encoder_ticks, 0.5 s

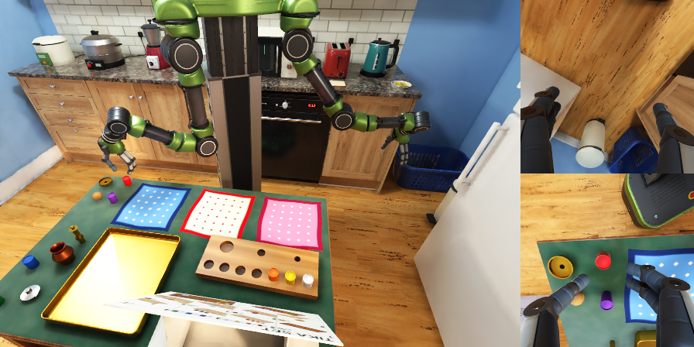R joints 78 -10 139 -23 -95 -152, 105 -540 891, 0 0 -100, 43 90 0, 51, tips 0 -35 145, 12 34 147, -12 34 147. L joints 65 32 63 -38 -110 -74, 253 740 772, 0 0 -100, -100 0 0, 126, tips 0 75 145, 12 -74 147, -12 -74 147. Torso joints 561. Base. Camera 1066 -264 1534, -74 25 -63, 32 95 0
2937,1936,3629,1787,966,318,51,0,-35,145,12,34,147,-12,34,147,2786,2408,2770,1613,797,1212,126,0,75,145,12,-74,147,-12,-74,147,561,0,0,2048

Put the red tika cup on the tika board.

2961,1931,3618,1785,980,326,52,0,-35,145,12,34,147,-12,34,147,2786,2408,2770,1613,797,1212,126,0,75,145,12,-74,147,-12,-74,147,561,0,0,2048
